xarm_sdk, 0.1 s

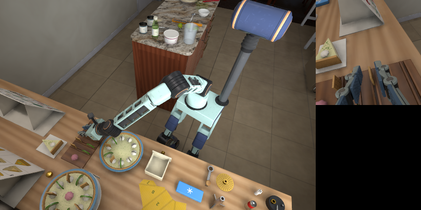R 623 -391 84, 19 -77 -61, -97 -23 0, 28. Base. Camera 806 234 979, -51 -35 -78, -60 80 3
arm.set_servo_cartesian([622.9, -390.8, 84.0, -179.7, -52.3, -76.8])
arm.set_gripper_position(172)
base.move(0.0, 0.0, 0.0)

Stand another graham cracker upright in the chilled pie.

arm.set_servo_cartesian([623.1, -390.2, 83.5, -179.6, -52.3, -76.7])
base.move(-0.1, 0.1, 0.0)
